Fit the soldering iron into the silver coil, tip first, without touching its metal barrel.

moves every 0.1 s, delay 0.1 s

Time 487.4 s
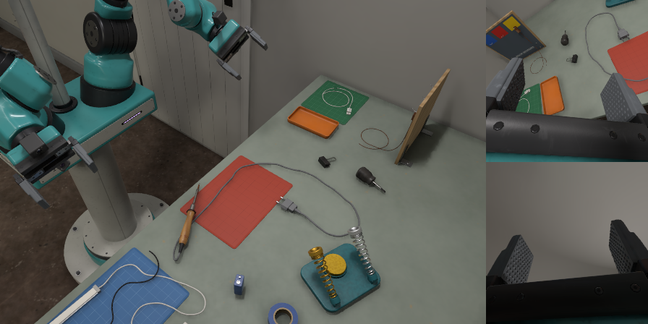C547 R426634360572527436569484571094 L512636466572534440434559454094

hold
R503504501500497504500
R508509503499492510493
R514515505497487516500
R519521507496482521495
R522525508496479523500
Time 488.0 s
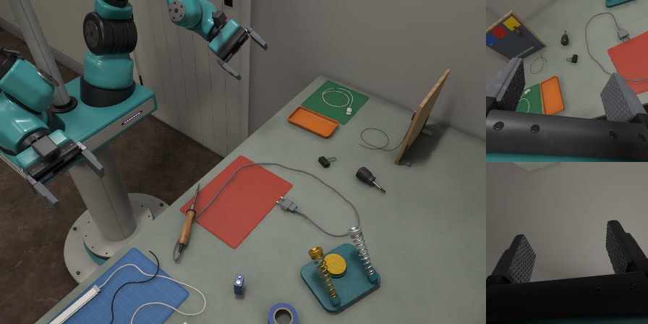C547 R433642362575544451553505585082 L511636466573534440434559454094

R524527508495477523493
R525528509495475521500
R526530509495474519494
R525530509495474517500
R524529509495474515500
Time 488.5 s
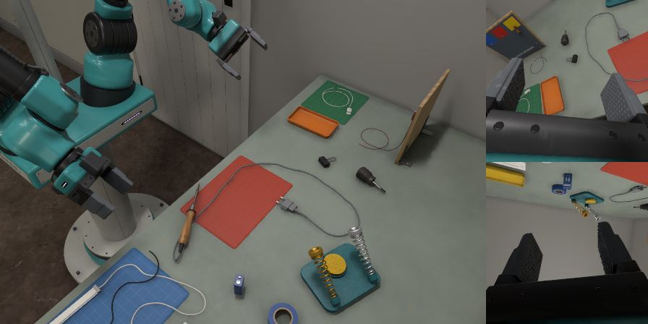C547 R447658367570568481501526597069 L512636466573534440434559454094

R523527508496474513495
R523527508497472511500
R523527509498471510495
R521527509498470508500
R519526508499468506495
